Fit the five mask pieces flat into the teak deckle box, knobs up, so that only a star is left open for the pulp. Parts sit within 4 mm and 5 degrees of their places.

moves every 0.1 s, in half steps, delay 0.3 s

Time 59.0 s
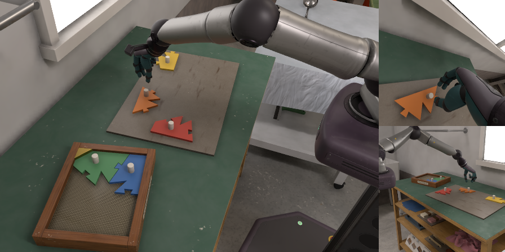C544 R472673497502600498443503582026t515526625i524568625m506567625r490541566l479539559e539579416

R546498630503508501500
R544500626503508503500
R543500621503508503500
R540500611e522540581
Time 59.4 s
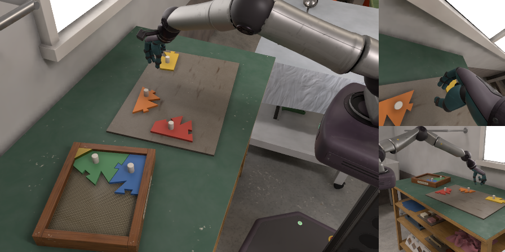C544 R479673519502600498447502585026t515526625i524568625m506567625r490541566l479539559e541582432

R534506594501506502500e519546567
R527514578501504502500
R520528557501504502500
R515538539
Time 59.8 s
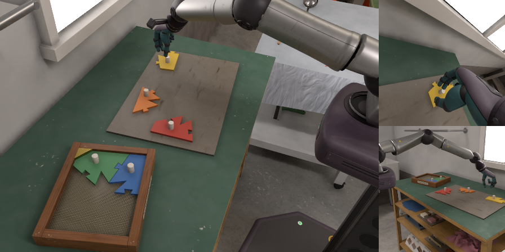C544 R485673538501600499450501587026t515526625i524568625m506567625r490541566l479539559e544588446

R509540522
R506538511
R506528505
R504518501
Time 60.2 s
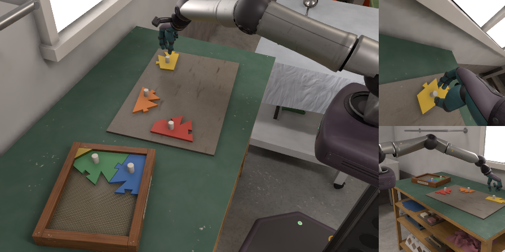C544 R487679546500600499451501587026t515526625i524568625m506567625r490541566l479539559e546595453

hold
hold
hold
hold
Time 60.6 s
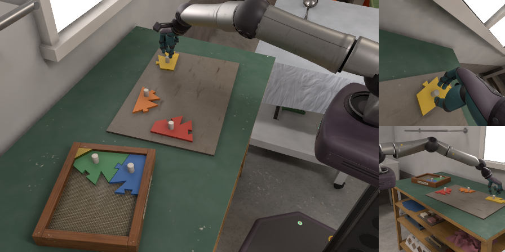C544 R488683547500600499451500587026t515526625i524568625m506567625r490541566l479539559e547597454

R502498499
R502502499
R500512500
R499520498
R499526498
R502524499t500504499i500499500m500499500
